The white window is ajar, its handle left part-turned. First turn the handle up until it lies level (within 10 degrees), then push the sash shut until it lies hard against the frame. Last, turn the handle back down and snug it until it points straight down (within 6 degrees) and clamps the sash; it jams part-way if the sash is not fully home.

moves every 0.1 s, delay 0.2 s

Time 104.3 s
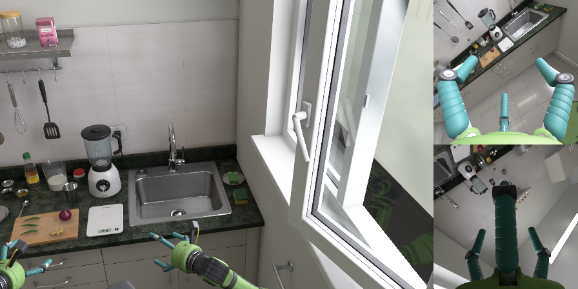C530 R458726489424515564435496424102e549768450 L377703449506539592600500494102e324730393

hold
Re495504503
Re485513509
Re477520513
Re471522515
Re468522515
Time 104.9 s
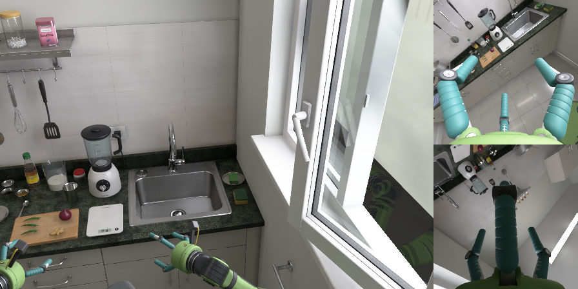C530 R458726489424515563435496424102e546772452 L377703448506539592600500494102e324730393

Re465521515
R499499501501500501500e467519512
R498494507503501503500e479513507
R496488515505501507500e487510502
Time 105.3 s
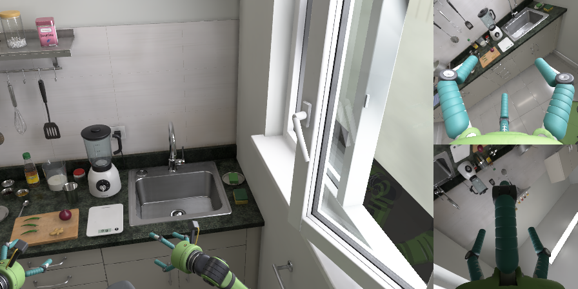C530 R458727489424515563435496424102e537778456 L377703449506539592600500494102e324730393

R495481523508501511500e487512501
R494475527510501515500e481517501
R494471528512501518500e476520501
R495468528513501520500
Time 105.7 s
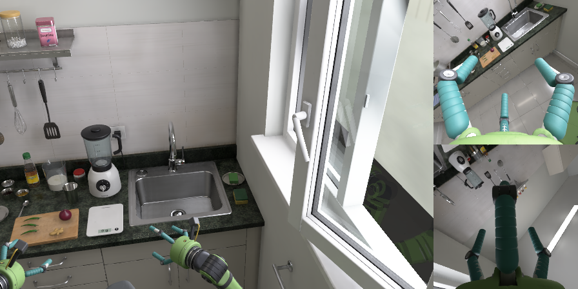C530 R456721495424501565435495424102e529784458 L377703448506539592600500494102e324730393

R497468525514500520500
R500467522514500520500
R503468518513499520500
R504468515512498521500
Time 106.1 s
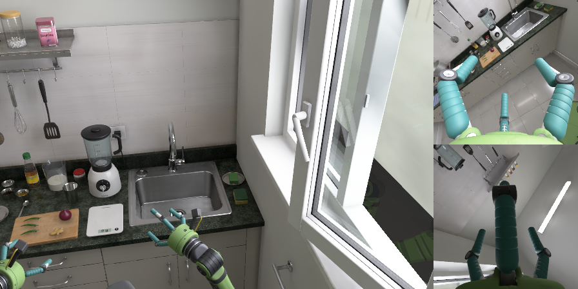C530 R455711504426477563437492423102e522789458 L377703449506539592600500494102e324730393

R506469512512497521500
R508471509512497521500
R511472506511497521500
R513473504511496521500
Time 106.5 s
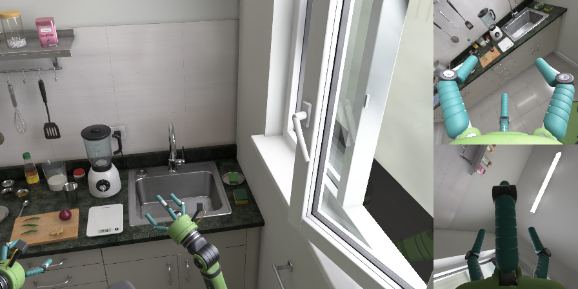C530 R457699509435448555442488420102e511793458 L377703449506539592600500494102e324730393

R515474502510495521500
R516476500510494521500
R518478498510494521500
R520479497510494521500
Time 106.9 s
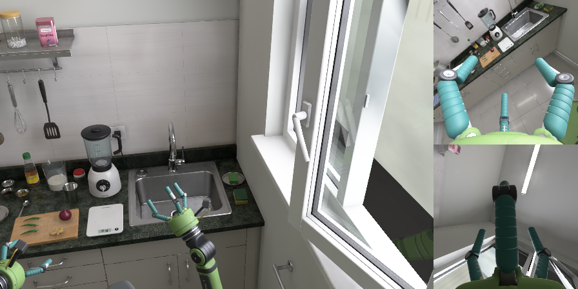C530 R461690510446429545449484415102e507794458 L377703449506539592600500494102e324730393

R524480496509493521500e546476504
R527482496507493521500e545472504
R529485494507492521500e528479503
R529486493507492521500e510487503
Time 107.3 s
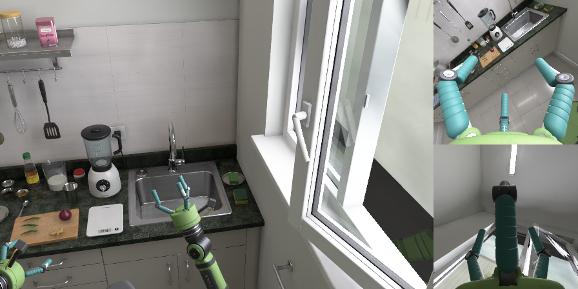C530 R469682509466412532462482409102e519787460 L377703449506539592600499494102e324730393

R528488493507491521500
R529489493506491521500
R531491493505490522500
R533492494504491522500
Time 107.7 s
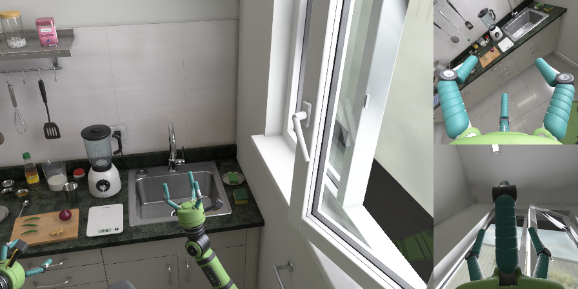C530 R478678508484404523475481405102e522784460 L377703449506539592600500494102e324730393

R534494494504490522500
R534495495503490521500
R534497495502490521500
R534498496501490521500
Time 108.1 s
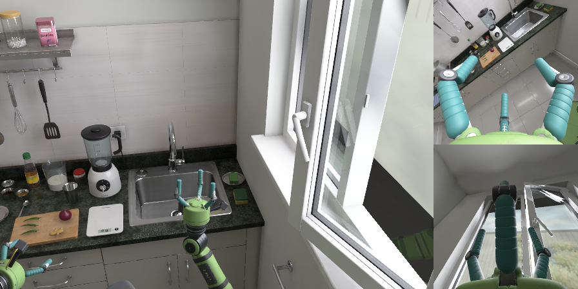C530 R491675505510402518493482402102e516785462 L377703449506539592600500494102e324730393

R534499496500491522500
R533500496499490522500
R532501496498491522500
R532503496498491522500
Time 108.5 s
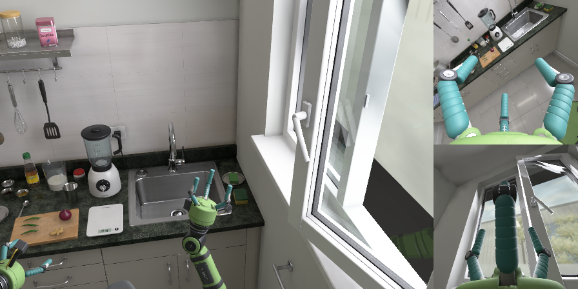C530 R501675504530407519508482402102e510786462 L377703449506539592600500494102e324730393

R531504496497491522500
R530506495496491521500
R529507493495492521500
R527508492494493521500
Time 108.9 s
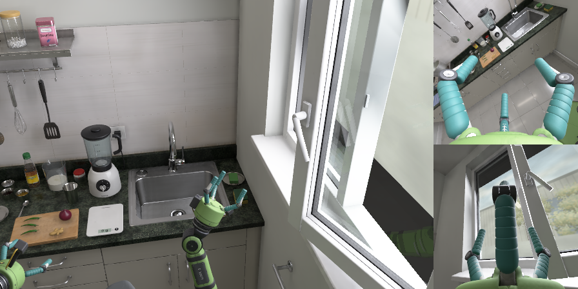C530 R513676503551418527524483404102e500786463 L377703449506539592600500494102e324730393

R526509490493493522500
R524510488492494522500
R522511485491495522500
R520512482490496521500
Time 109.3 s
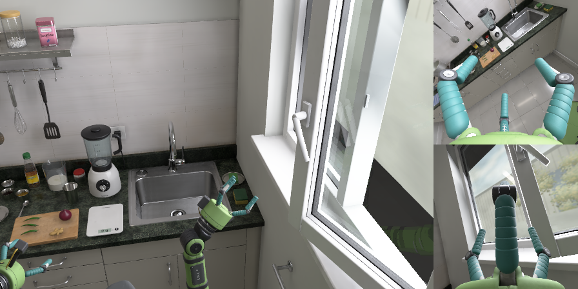C530 R523679500568439540538484409102e488783464 L377703449506539592600500494102e324730393

R519513479489496521500
R517514475489497521500
R515514471488499521500
R513514467488500520500
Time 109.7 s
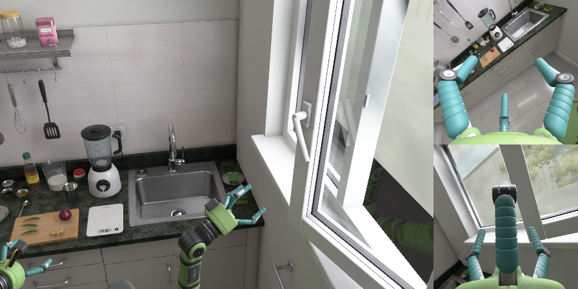C530 R530683494578460549546483413102e480777465 L377703449506539592600500494102e324730393

R511513466488500518500e487462504
R509512466489500516500e499465506
R508510471491501513500e506470506
R506507477493502510500
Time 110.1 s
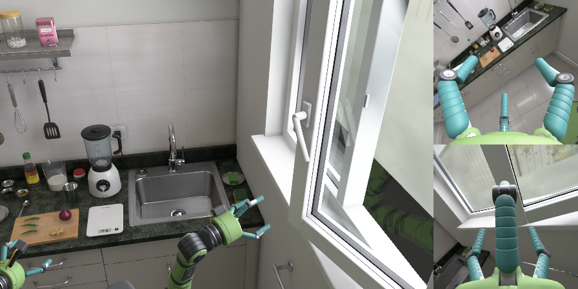C530 R534688481584489554551481416102e472762466 L377703448506539592600499494102e324730393

R503504487
hold
hold
hold
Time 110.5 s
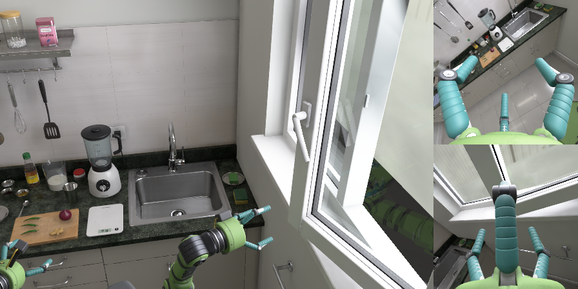C530 R536690475585500553552480417102e473756467 L377703449506539592600500494102e324730393

hold
hold
R500497500e500496500 L500497500e500497500
R500492500e500491500 L500492500e500492500
R500485500e500484500 L500485500e500485500
